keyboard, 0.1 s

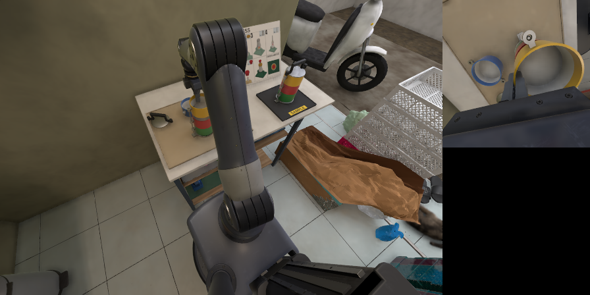R -111 532 611, 1 100 0, 44 0 -90, 2. Base. Camera 718, 0 84 54, 100 0 0

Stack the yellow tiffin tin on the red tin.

> f7 x2
